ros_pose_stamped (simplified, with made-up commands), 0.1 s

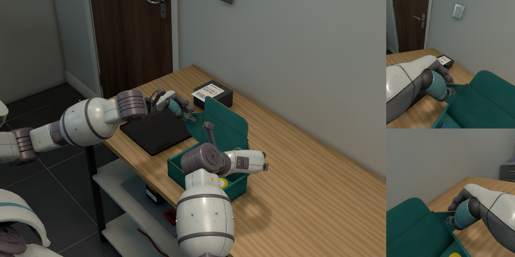R 866 -149 172, 60 48 -64, 62 -78 0, 1, tips 21 46 153, 30 65 153, 6 69 155. L 866 127 177, 59 -48 -64, -63 -78 0, 1, tips 21 -47 153, 30 -66 153, 5 -71 155. Base. Camera -7 -922 1153, 51 61 -60, 77 -64 0
right_pose: {position: {x: 0.8664, y: -0.1485, z: 0.1716}, orientation: {x: -0.855, y: -0.298, z: -0.402, w: 0.139}}
right_gripper: {position: 0.0005}
right_thumb: {thumb_x: 0.0212, thumb_y: 0.0461, thumb_z: 0.1531}
right_index: {index_x: 0.0297, index_y: 0.0651, index_z: 0.1532}
right_middle: {middle_x: 0.0057, middle_y: 0.0690, middle_z: 0.1550}
left_pose: {position: {x: 0.8664, y: 0.1267, z: 0.1774}, orientation: {x: 0.854, y: -0.304, z: 0.398, w: 0.141}}
left_gripper: {position: 0.0007}
left_thumb: {thumb_x: 0.0210, thumb_y: -0.0470, thumb_z: 0.1528}
left_index: {index_x: 0.0298, index_y: -0.0655, index_z: 0.1534}
left_middle: {middle_x: 0.0051, middle_y: -0.0707, middle_z: 0.1550}
base: {forward: 0.0000, left: 0.0000, turn_left: 0.000}

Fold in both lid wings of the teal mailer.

right_pose: {position: {x: 0.8595, y: -0.1396, z: 0.1706}, orientation: {x: -0.875, y: -0.234, z: -0.411, w: 0.108}}
right_gripper: {position: 0.0000}
right_thumb: {thumb_x: 0.0227, thumb_y: 0.0541, thumb_z: 0.1509}
right_index: {index_x: 0.0296, index_y: 0.0628, index_z: 0.1523}
right_middle: {middle_x: 0.0061, middle_y: 0.0620, middle_z: 0.1516}
left_pose: {position: {x: 0.8593, y: 0.1170, z: 0.1774}, orientation: {x: 0.873, y: -0.244, z: 0.407, w: 0.113}}
left_gripper: {position: 0.0000}
left_thumb: {thumb_x: 0.0227, thumb_y: -0.0545, thumb_z: 0.1506}
left_index: {index_x: 0.0296, index_y: -0.0617, index_z: 0.1519}
left_middle: {middle_x: 0.0055, middle_y: -0.0650, middle_z: 0.1527}
base: {forward: -0.0001, left: -0.0001, turn_left: 0.000}
